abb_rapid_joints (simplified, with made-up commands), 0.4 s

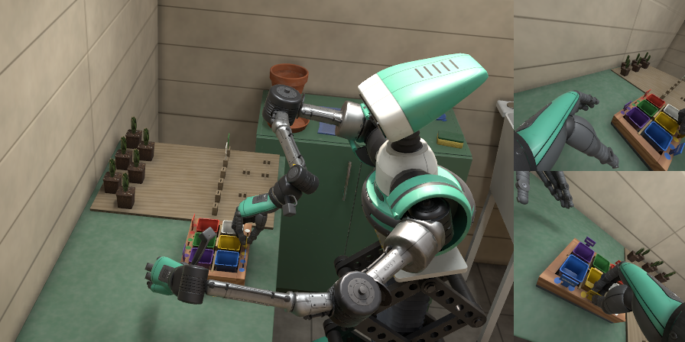R joints 112 10 -95 108 61 -98 110, 458 76 948, 8 -1 -100, 97 -22 8, 0, tips 15 41 125, 24 53 125, 6 54 125, -10 43 56, -22 42 51. L joints 81 45 -50 55 115 -82 -10, 621 251 983, -34 -61 -72, -87 49 0, 96, tips 15 12 123, 21 -106 124, 4 -106 125, -13 -107 122, -28 -104 102. Torso joints 196. Base. Camera 632 1388 1964, -12 -84 -52, -99 9 7
T_ROB_R: MoveAbsJ [112.3,9.8,-95.3,108.1,60.9,-97.5,110.0], v10, fine, tool0;
T_ROB_R: g_MoveTo 0.0;
T_ROB_R: Set_thumb [14.9,40.8,124.6];
T_ROB_R: Set_index [23.8,53.0,125.5];
T_ROB_R: Set_middle [6.3,54.3,124.8];
T_ROB_R: Set_ring [-10.0,43.1,55.8];
T_ROB_R: Set_little [-21.8,41.6,50.8];
T_ROB_L: MoveAbsJ [81.1,45.3,-49.6,54.8,114.6,-81.6,-10.4], v10, fine, tool0;
T_ROB_L: g_MoveTo 96.0;
T_ROB_L: Set_thumb [15.1,12.0,123.1];
T_ROB_L: Set_index [21.1,-105.7,124.2];
T_ROB_L: Set_middle [4.0,-106.2,125.3];
T_ROB_L: Set_ring [-12.5,-106.9,121.5];
T_ROB_L: Set_little [-28.1,-104.4,102.2];
Set_torso [196.4];
Set_base [0.0,0.0,0.0];

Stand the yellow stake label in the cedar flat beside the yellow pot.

T_ROB_R: MoveAbsJ [112.4,9.8,-95.1,108.0,61.1,-97.6,109.8], v10, fine, tool0;
T_ROB_R: g_MoveTo 4.6;
T_ROB_R: Set_thumb [14.8,38.1,124.6];
T_ROB_R: Set_index [23.9,57.4,125.6];
T_ROB_R: Set_middle [6.3,58.7,124.8];
T_ROB_R: Set_ring [-10.3,42.6,55.8];
T_ROB_R: Set_little [-21.3,41.2,51.2];
T_ROB_L: MoveAbsJ [81.1,45.4,-49.6,54.9,114.6,-81.6,-10.4], v10, fine, tool0;
Set_base [0.1,-0.2,0.0];
